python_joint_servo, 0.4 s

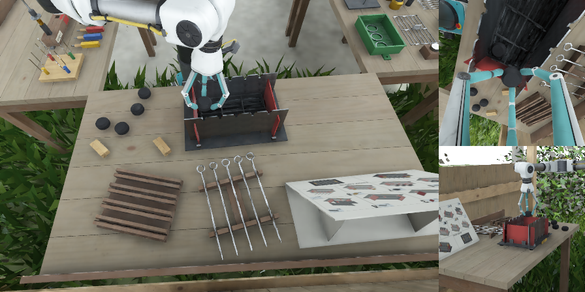R joints 86 26 -86 73 -99 98 -115, 595 -100 158, -3 -15 -99, 95 -31 2, 44, tips 0 -29 199, 24 14 199, -25 15 199. Torso joints 393. Base. Camera 1012 -188 697, -43 13 -89, 36 93 -4
arm.servo_j([1.503, 0.448, -1.502, 1.280, -1.736, 1.706, -1.999])
arm.gripper.move(0.044)
arm.move_thumb(0.000, -0.029, 0.199)
arm.move_index(0.024, 0.014, 0.199)
arm.move_middle(-0.025, 0.015, 0.199)
torso.move(0.393)
base.move(0.000, 0.000, 0.000)

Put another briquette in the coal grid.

arm.servo_j([1.426, 0.381, -1.544, 1.195, -1.799, 1.610, -2.044])
arm.gripper.move(0.029)
arm.move_thumb(0.000, -0.016, 0.195)
arm.move_index(0.007, 0.003, 0.194)
arm.move_middle(-0.008, 0.004, 0.194)
